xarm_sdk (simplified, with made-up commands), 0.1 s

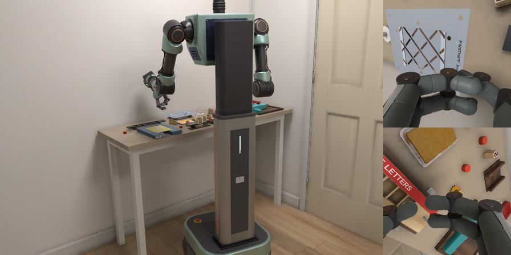R 441 -271 108, 57 -16 -81, 78 -22 59, 12, tips 0 -43 132, 12 -14 124, -12 -14 124. L 565 154 100, 14 -48 -87, -23 83 -50, 0, tips 0 19 140, 12 21 106, -12 21 106. Base. Camera -1594 787 539, 91 -34 -26, -36 -93 -3
right.set_servo_cartesian([441.3, -271.3, 108.1, 144.0, -0.1, 74.1])
right.set_gripper_position(78)
right.move_thumb(0.0, -42.7, 132.0)
right.move_index(11.5, -14.1, 124.4)
right.move_middle(-11.5, -13.9, 124.2)
left.set_servo_cartesian([565.0, 153.9, 100.4, -149.9, 0.1, -164.2])
left.set_gripper_position(0)
left.move_thumb(0.0, 19.2, 139.6)
left.move_index(11.5, 20.8, 106.4)
left.move_middle(-11.5, 20.8, 106.4)
base.move(0.0, 0.0, 0.0)

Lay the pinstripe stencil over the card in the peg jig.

right.set_servo_cartesian([441.1, -271.1, 108.1, 144.0, -0.1, 74.1])
right.set_gripper_position(77)
right.move_thumb(0.0, -42.7, 131.9)
right.move_index(11.5, -14.3, 124.2)
right.move_middle(-11.5, -14.6, 124.0)
left.set_servo_cartesian([566.3, 153.1, 92.5, -149.4, 0.1, -164.2])
left.move_thumb(0.0, 19.2, 138.6)
left.move_index(11.5, 20.7, 106.9)
left.move_middle(-11.5, 20.7, 106.9)
base.move(-0.1, 0.1, 0.0)
